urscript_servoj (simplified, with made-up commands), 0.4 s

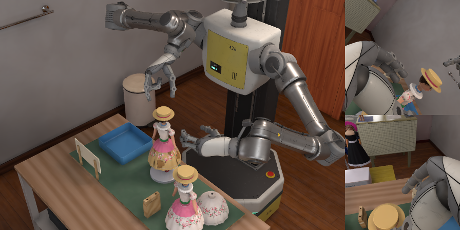R joints 104 37 -60 102 -117 95 -53, 589 84 353, 30 48 -82, 85 -53 1, 43, tips 12 10 134, 16 92 136, 7 47 81, -11 43 71. L joints 26 62 -2 112 123 -52 44, 582 237 277, -27 -95 -17, -96 27 1, 58, tips 13 -14 134, 26 -88 135, 6 -89 135, -11 -43 71. Torso joints 521. Base. Camera 1463 1016 1239, -56 -56 -61, -70 71 -1
right: servoj([1.8181, 0.6493, -1.0478, 1.7806, -2.0442, 1.6661, -0.9239])
right: rq_move(149)
right: set_thumb([0.012, 0.010, 0.134])
right: set_index([0.016, 0.092, 0.136])
right: set_middle([0.007, 0.047, 0.081])
right: set_ring([-0.011, 0.043, 0.071])
left: servoj([0.4504, 1.0903, -0.0373, 1.9538, 2.1510, -0.9074, 0.7666])
left: rq_move(111)
left: set_thumb([0.013, -0.014, 0.134])
left: set_index([0.026, -0.088, 0.135])
left: set_middle([0.006, -0.089, 0.135])
left: set_ring([-0.011, -0.043, 0.071])
set_torso([0.521])
set_base([0.000, 0.000, 0.0000])

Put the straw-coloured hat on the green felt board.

right: rq_move(148)
right: set_thumb([0.012, 0.009, 0.134])
left: servoj([0.4389, 0.9976, -0.0589, 1.9299, 2.1604, -0.8758, 0.7326])
left: set_thumb([0.013, -0.013, 0.134])
left: set_ring([-0.011, -0.043, 0.072])
set_base([0.000, 0.000, 0.0003])
